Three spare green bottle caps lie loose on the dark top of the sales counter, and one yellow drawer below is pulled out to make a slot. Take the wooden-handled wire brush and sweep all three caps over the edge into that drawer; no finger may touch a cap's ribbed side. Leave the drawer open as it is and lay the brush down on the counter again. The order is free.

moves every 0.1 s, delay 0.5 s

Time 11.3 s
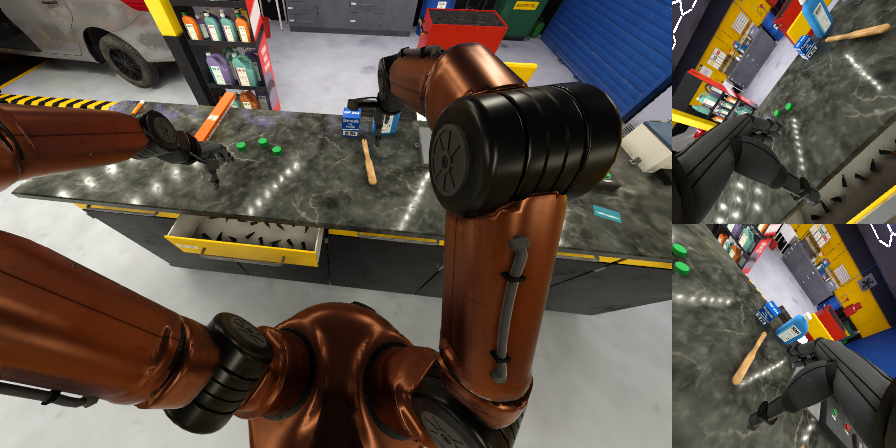C557 R529599388499600500512500599081t513490603i518589604m503590605r489590602e536534289 L426611360500600499489499401081t513510603i518411604m503411605r489410602e425528269

hold
R500502500 L500502500
R500507500e500507500 L500507500e500507500
R500514500e500515500 L500514500e501515499
R500520499e500521500 L500520499e500521499
R500524500e500522500 L500524500e499522501
R500524500e500522501 L500525500e499522502
R501523500e500521500 L501523500e499522501
R501521499e500521500 L500521500e499521500
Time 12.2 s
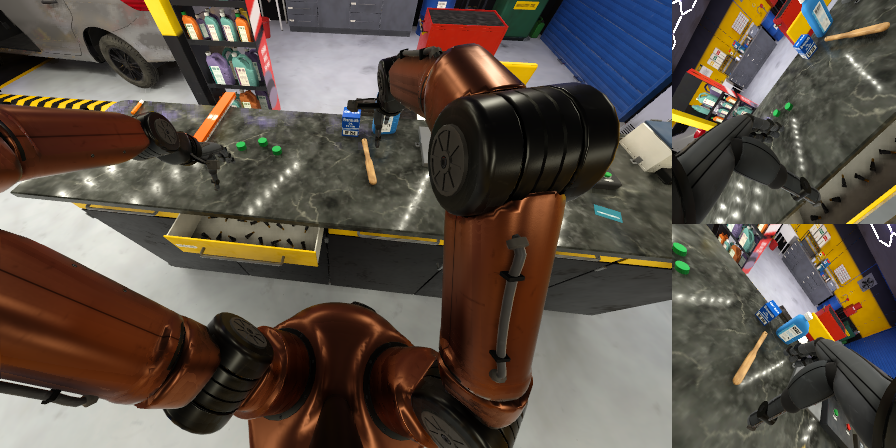C557 R529599389499600500512500599081t513490603i518589604m503590605r489590602e536533289 L426611360500600499489499401081t513510603i518411604m503411605r489410602e424527269

R500520499e500520500 L500520499e500521500
R500520499e500520500 L500519499e501520500
R500520500e500520500 L500520500e500520500
R500520500e500520500 L500520500e500520500
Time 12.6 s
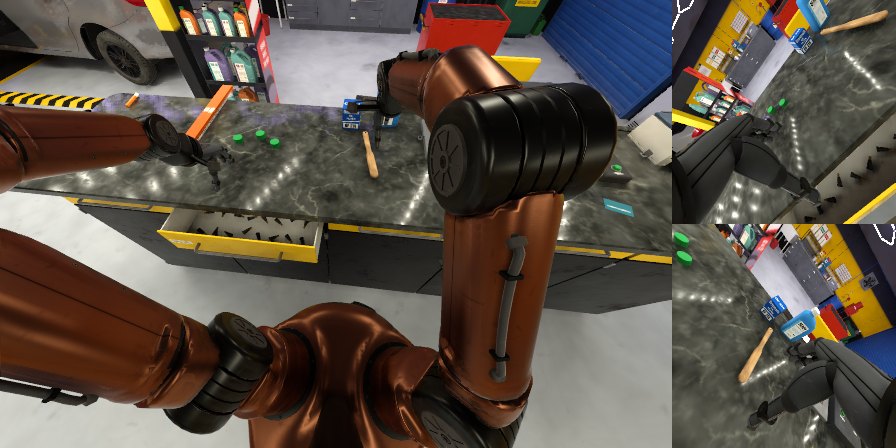C557 R529600389499600500512500599081t513490603i518589604m503590605r489590602e536533289 L426612360500600499489499401081t513510603i518411604m503411605r489410602e424527269

R500519500e500520500 L500519500e500520499
R500519499e500520500 L500519500e500520499
R500516499e500520499 L500517499e501520499
R500511500e501517499 L500511499e503516497
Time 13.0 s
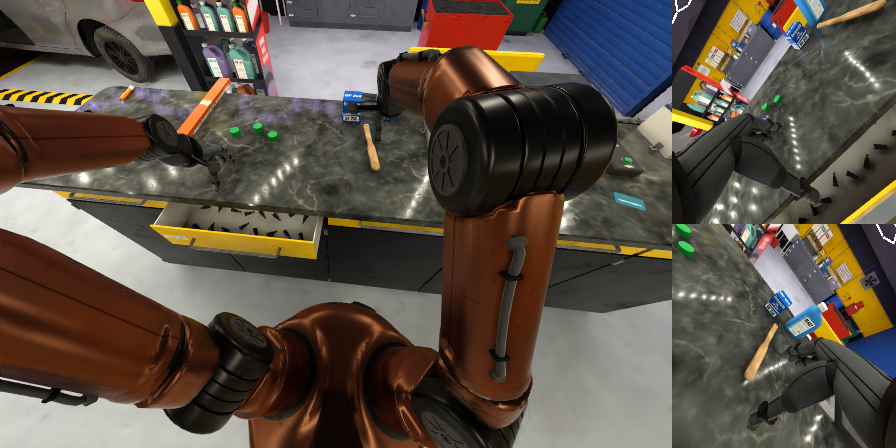C557 R530601388499600500512500599081t513490603i518589604m503590605r489590602e536533289 L426612360500600499489499401081t513510603i518411604m503411605r489410602e424527269

hold
L501500500
hold
hold
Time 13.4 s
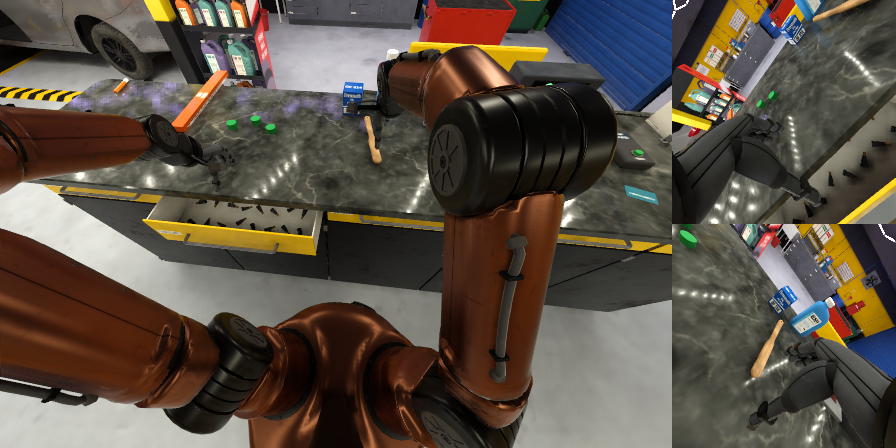C557 R529600388499600500512500599081t513490603i518589604m503590605r489590602e536533289 L426612360500600499489499401081t513510603i518411604m503411605r489410602e424527269

hold
R504500497 L509501504501503501500
R509499494 L520502510503506502500t500499500r500502500
R511499493 L533503516504510504500t500494502i500503501m500502500
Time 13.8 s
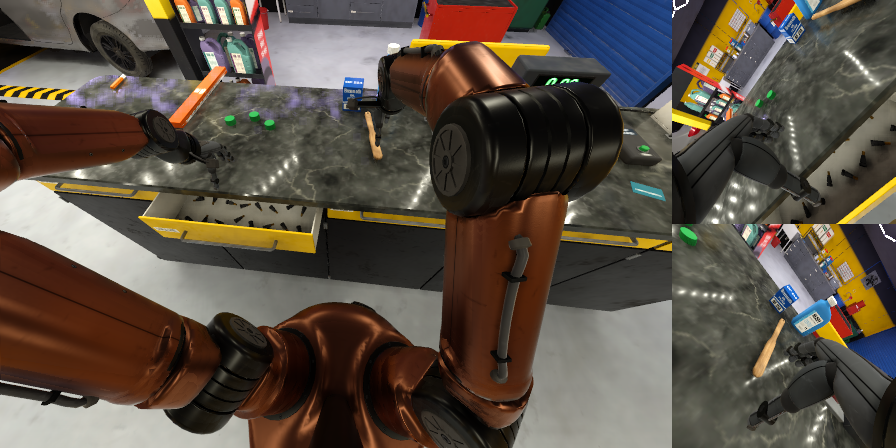C557 R529598388499600500512500599081t513490603i518589604m503590605r489590602e536534289 L426610360500600499489499401081t513510603i518411604m503411605r489410602e425528269

R512499492 L542504521505513505500t500498501i500502501r500502500
R513499491 L547505524506515506500m500502500
R514499490 L548505524507516506500i500501500m500502500r500502500
R517498489 L549505524507517506500r500501500
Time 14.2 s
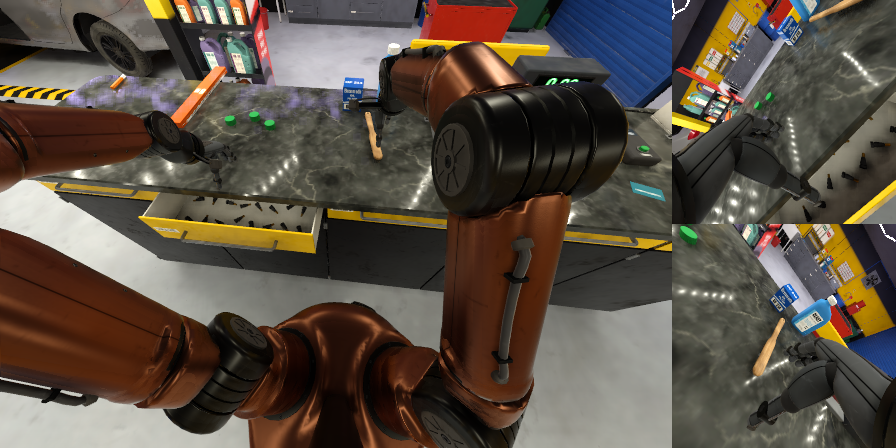C557 R531599388500600500512500599081t513490603i518589604m503590605r489590602e536534289 L429611362499600500486500401081t513510603i518411604m503411605r489410602e425528269

R519498487 L548506524507517506500t500499500m500501500r500502500
R521498486 L547506524507516506500t500493502i500499500m500501500
R523497485 L547505523507516506500t500498500i500499499m500502500r500502500
R525497484 L547505523507517506500t500493501i500499500
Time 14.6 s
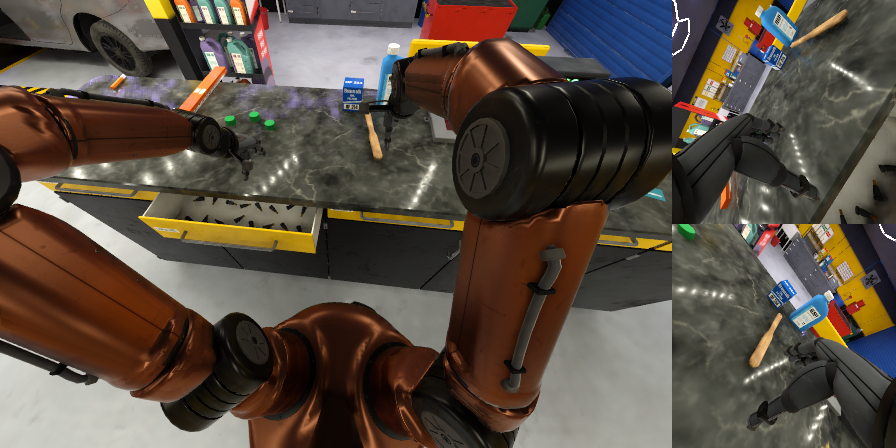C557 R536598384499600500512500599081t513490603i518589604m503590605r489590602e540531285 L446613371492599509466506406081t513508604i518413605m503412605r490412602e425530277

R526497483 L546505523507517506500t500500499i500500499m500503500r500502500
R526497482 L546505524507517506500t500495501i500502501
R526497482 L546505524507517506500t500489501i500508501m500504500r500502500
R527498482 L546505523507517506500t500502500i500500499m500501500
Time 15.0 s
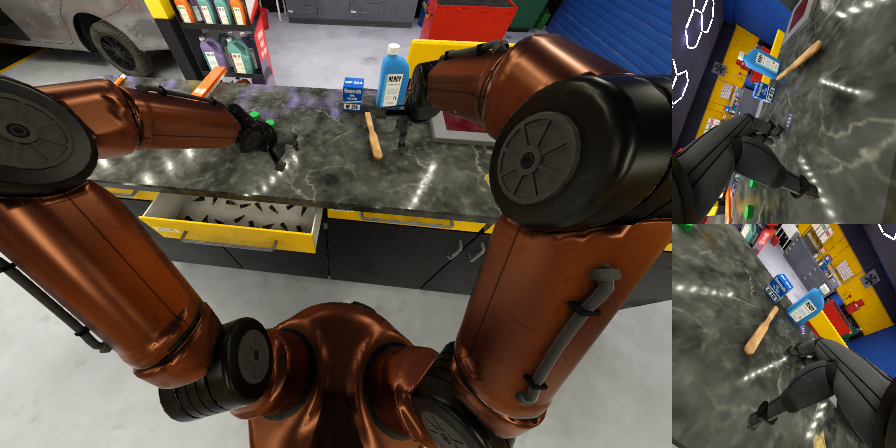C557 R544597379499600500512500599081t513490603i518589604m503590605r489590602e545528281 L467616382487597522443510419077t513505605i518417606m503414605r490414602e430534290

R526498482 L546505523507516506500t500504499m500502500r500502500
R525497483 L546505524507516506500t500503499
R523497484 L546505525507516506500t500491500i500502501m500504500r500502500
R521498486 L545506525507516506500t500498500i500502500m500502500
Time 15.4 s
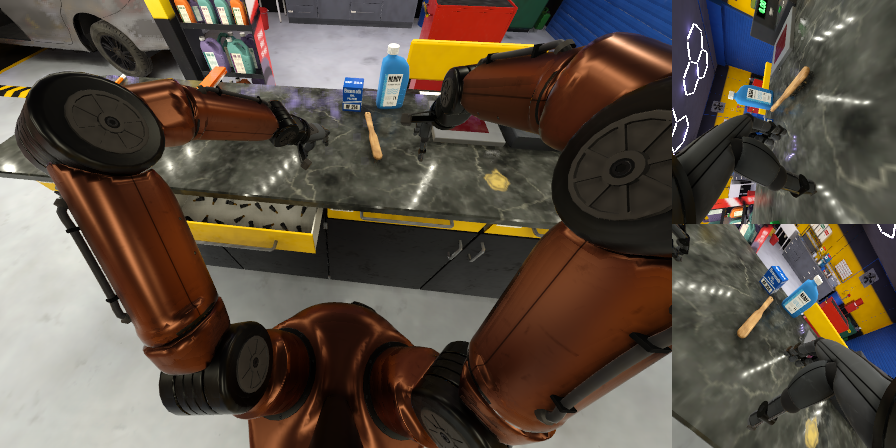C557 R555596371499600500512500599081t513490603i518589604m503590605r489590602e553525274 L487618393485593535423511437070t513501605i517419607m503417605r490416602e438540303

R520498487 L547506525507516506500t500490500i500508500m500505500r500502500
R517498488 L545505524507515505500t500502499i500498499m500501500
R515498489 L542504522506514505500t500495500i500501500m500503500r500502500
R513498491 L531504517505511504500t500507499i500498499m500499500r500501500
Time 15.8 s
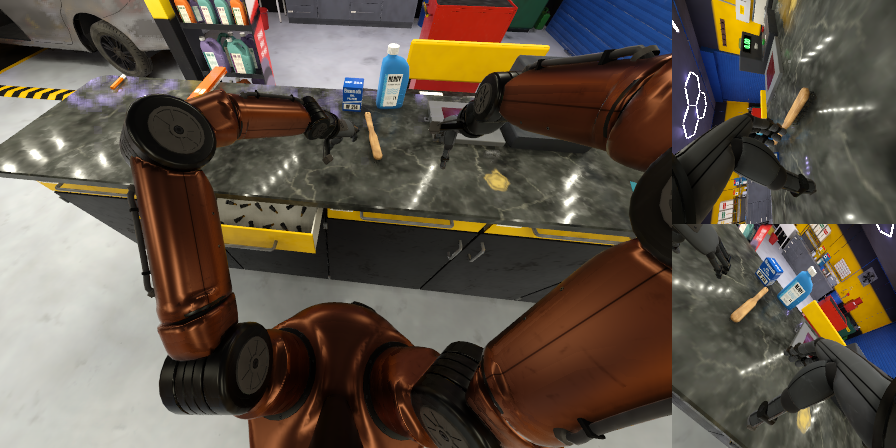C557 R567595364500600501512499599081t513490603i518589604m503590605r489590602e560524267 L507620404487587547409508459069t513500605i518418606m503419605r490418602e444552316

R512499492 L521503511504508503500
R510498492 L510501506m500498500
R508498493 L504500502501501500500
R505499496 Lt500501500
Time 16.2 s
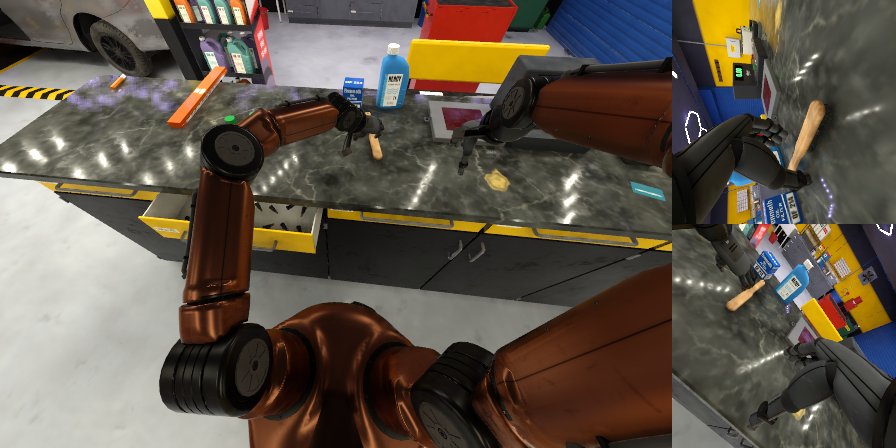C557 R575594358500600500512500599081t513490603i518589604m503590605r489590602e566523261 L528623415492582557402503482059t513494605i517422606m504423605r490420602e455571328

hold
L499499500
hold
hold
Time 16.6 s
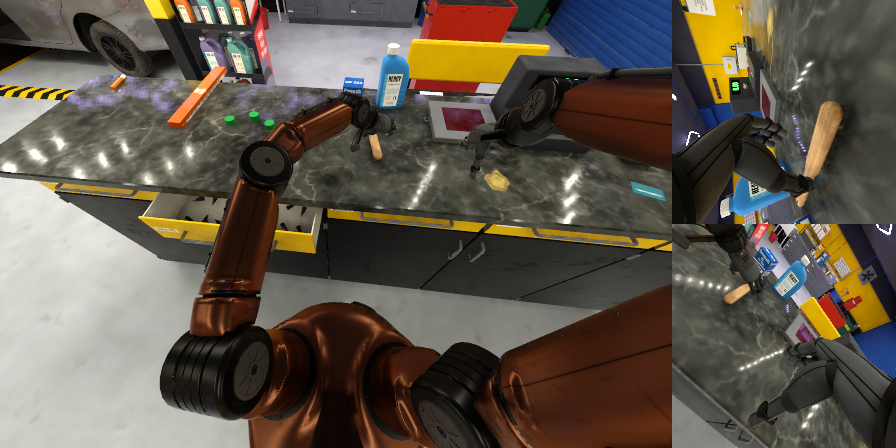C557 R580594355500600500512500599081t513490603i518589604m503590605r489590602e569523258 L536624419495579561400500492064t513499604i517422605m504422605r490421602e467581331

hold
L499509504t500496500i500504500m500501500r500502500
L498519508500500501500t500491501i500506501m500502500r500505500
L498525509t500496500i500503500m500501500
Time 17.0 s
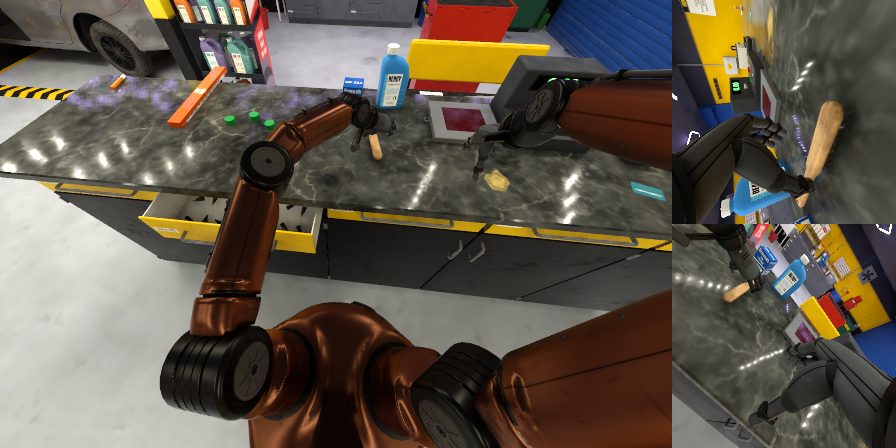C557 R581594355500600500512500599081t513490603i518589604m503590605r489590602e569523257 L536624419495579561400500492065t513500604i517422605m504422605r490421602e467581331

L499526508500499501500t500491500i500506500m500504500r500504500
L499524506t500499500i500501500m500501500
L500519503t500490499i500506500m500504500
L500510501t500503500i500499500
hold
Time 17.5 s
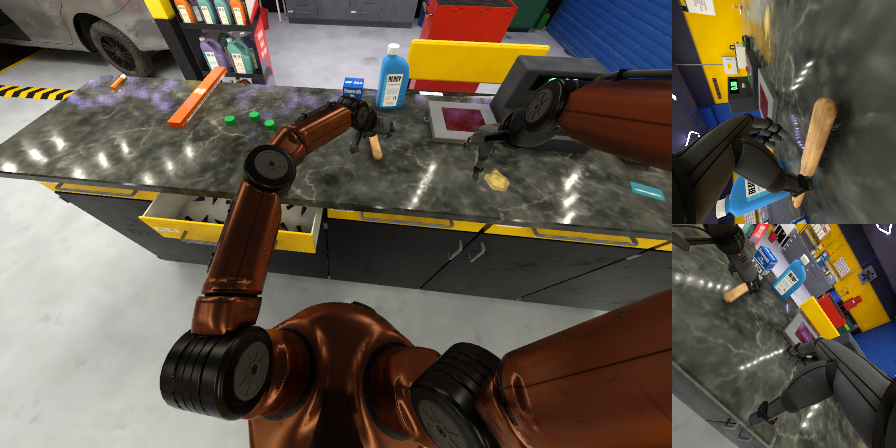C557 R581594355500600500512500599081t513490603i518589604m503590605r489590602e569523257 L535628421495579561400499492060t513496605i517425605m504422605r490423602e468585331

L500500500
Lt500489500i500512500m500511500r500512500
Lt500489500m500512500
Lt500489500i500512500m500512500r500512500
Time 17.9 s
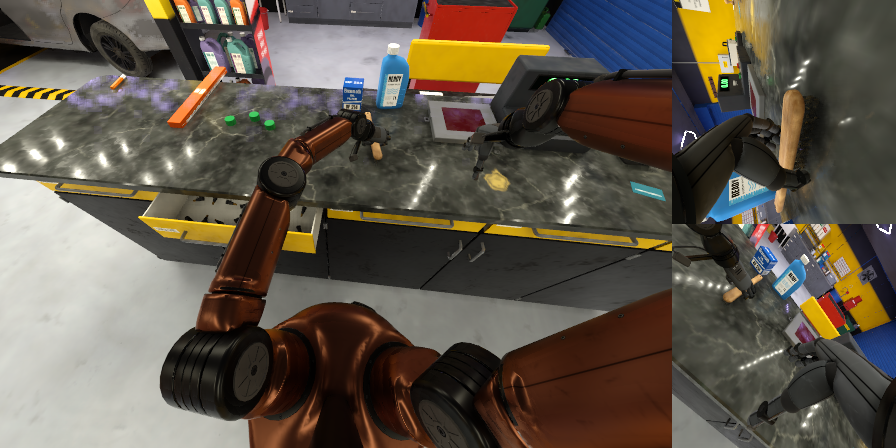C557 R581594355500600500512500599081t513490603i518589604m503590605r489590602e569523257 L535638424493579561400499491051t513490605i517429605m504425605r490427602e472592332

Lt500489500i500511500m500512500
Li500505500m500505500r500497500
Lt500495500i500505500m500506500
Lt500496498i500503499m500502499r500501500
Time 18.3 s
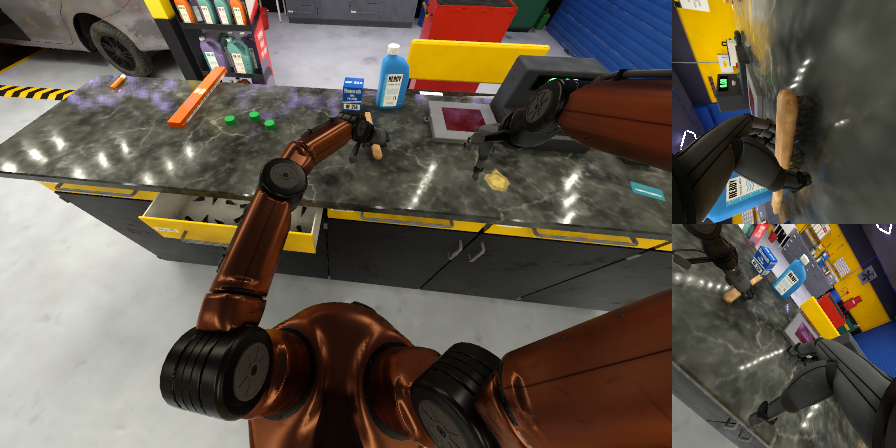C557 R581594355500600500512500599081t513490603i518589604m503590605r489590602e569523257 L535639424493579561400499491049t513491605i517430605m504429605r490429602e472593332

Lt501488496i500507498m500505498r500502500
Lt502480493i500511496m500506497r500503499
Lt502479493i500511496m500506497r500503499
Lt502479493i499512496m500507497
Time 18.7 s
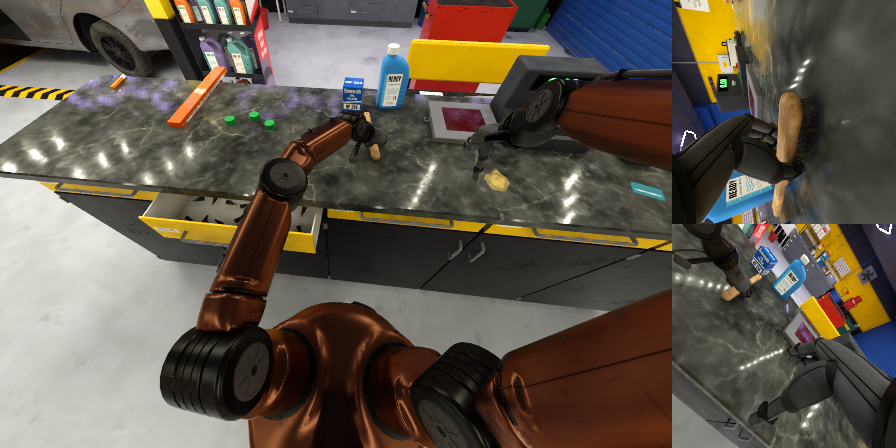C557 R581594355500600500512500599081t513490603i518589604m503590605r489590602e569523257 L535639424493579561400499491022t513479605i517444606m504443606r490440602e472593332

hold
Lt501480493i499513496
Lr500501500
hold
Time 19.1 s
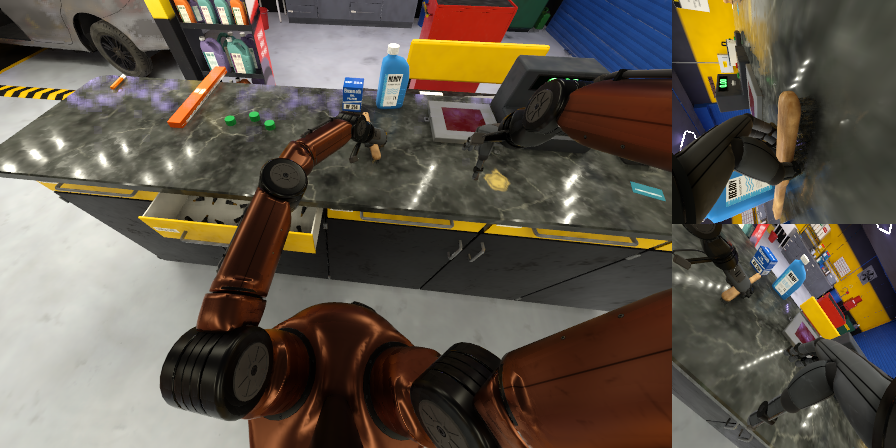C557 R581594355500600500512500599081t513490603i518589604m503590605r489590602e569523257 L535639424493579561400498491020t513477604i518445605m504443605r490439602e472593332

hold
hold
L500498499
hold
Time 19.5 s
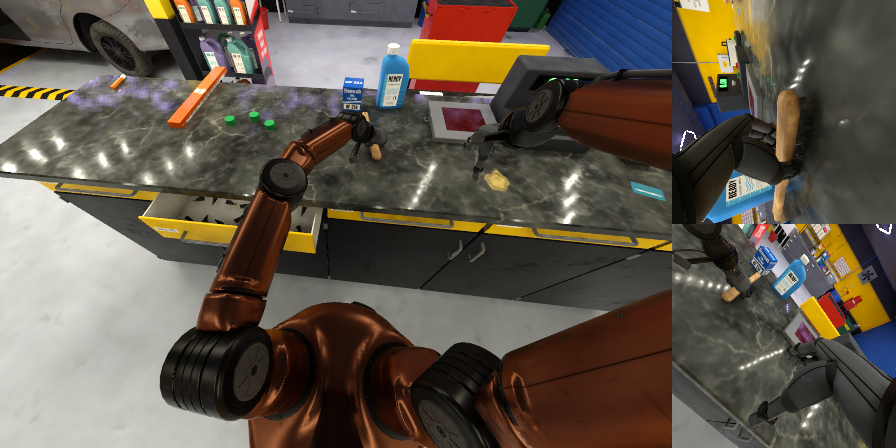C557 R581594355500600500512500599081t513490603i518589604m503590605r489590602e569523257 L535639424493579561400499491019t513476604i517445605m503444605r490441601e472593332

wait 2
L497490496
L492482492500499500500
L479481490501494500500e468470498
L468486491500489500500
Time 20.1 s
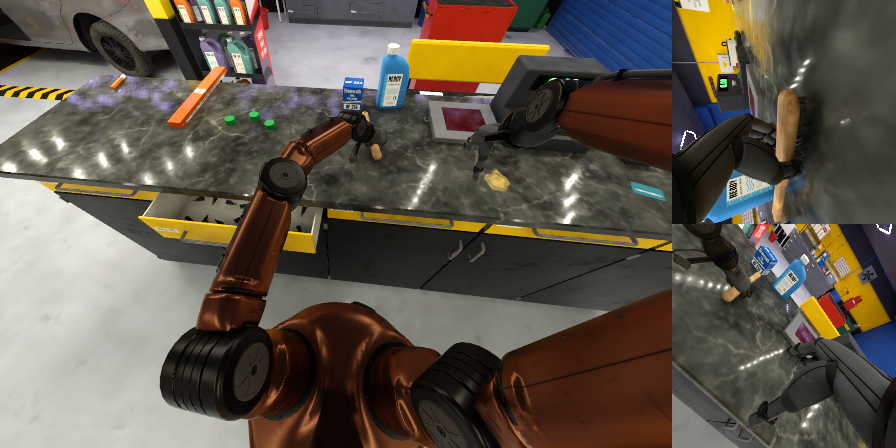C557 R581594355500600500512500599081t513490603i518589604m503590605r489590602e569523257 L535639424493579561400499491019t513476604i517445605m503444605r490441601e472592332

L460492494500485500500
L459498496500482500500
L460501496499481500500t500481494m500507498r500502500
L462500497499481500500
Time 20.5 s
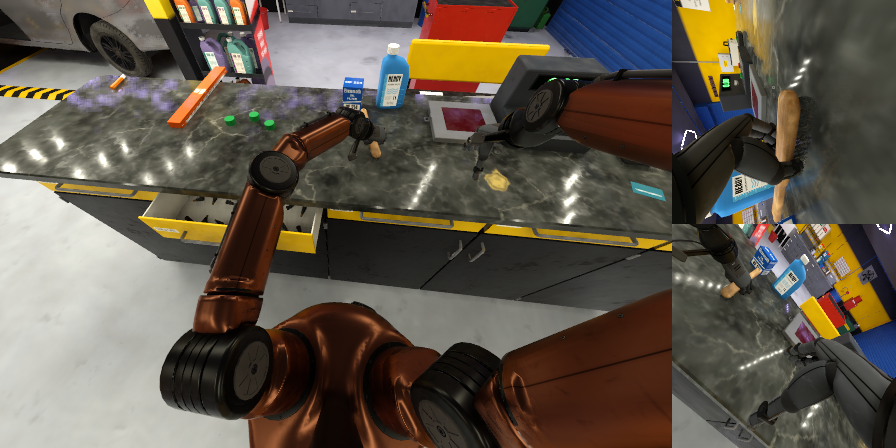C557 R581594355500600500512500599081t513490603i518589604m503590605r489590602e569523257 L533634422492579561401498489019t513476604i517445605m503444605r490441601e468588332

L461500498500481499500e504475489
L462499498500481499500e503480490
L463500498499481500500
L463500498500481500500
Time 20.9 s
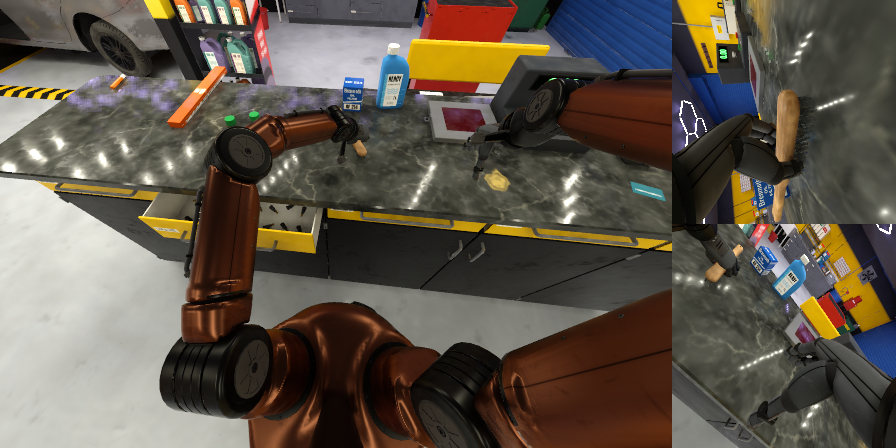C557 R581594355500600500512500599081t513490603i518589604m503590605r489590602e569523257 L515632419478578558406498466019t513476604i517445605m503444605r490441601e458572328

L464500498500481500500
L464500498500481500500
L464499499500481500500
L465500499500481500500
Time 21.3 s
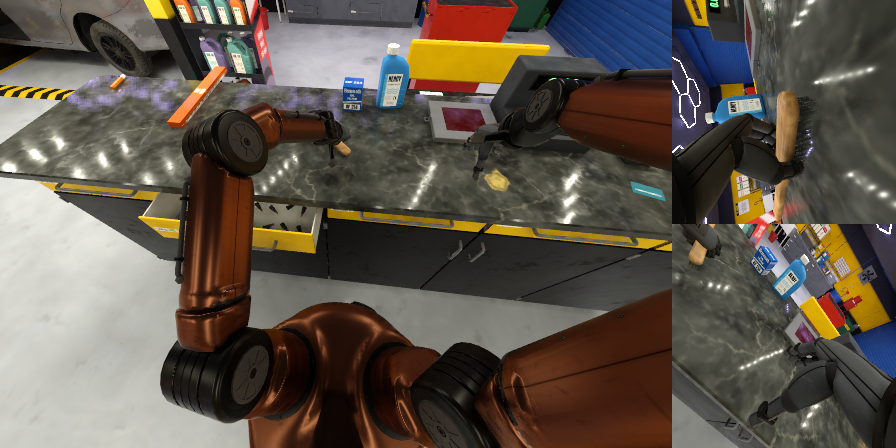C557 R581594355500600500512500599081t513490603i518589604m503590605r489590602e569523257 L497632418463579549419499441019t513477604i517445605m503444605r490442602e459560323

L464500499500481500500
L464500499499481500500
L463500499499481500500
L464500499500482500500
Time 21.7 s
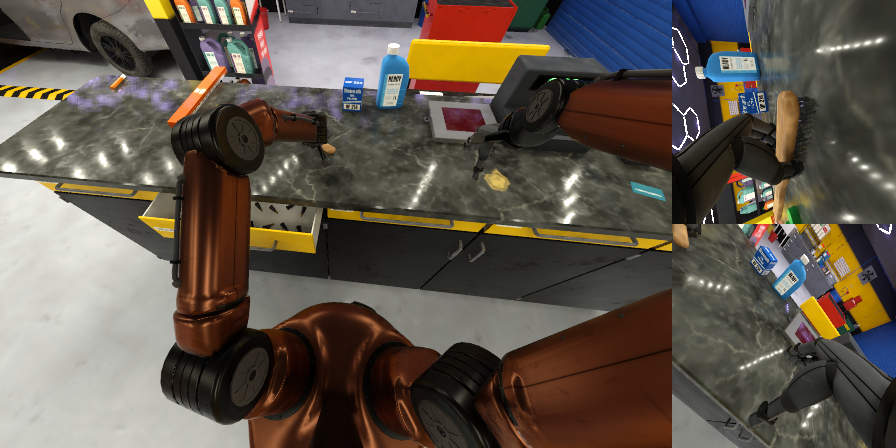C557 R581594355500600500512500599081t513490603i518589604m503590605r489590602e569523257 L481632417451579537439499421019t513477604i517445605m503444605r490442602e459557321

L463500499500481500500
L462500499500481500500
L462500499500482500500
L460500499500481500500
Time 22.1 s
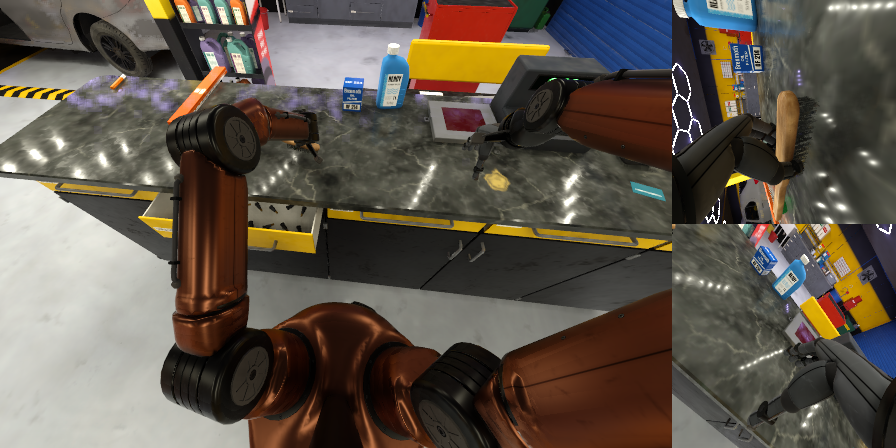C557 R581594355500600500512500599081t513490603i518589604m503590605r489590602e569523257 L465632416442579521464498407019t513477604i517445605m503444605r490442602e457557321

L460500499500481501500r500503499
L460500499500482501500
L458499498500482500500
L457500498500482500500
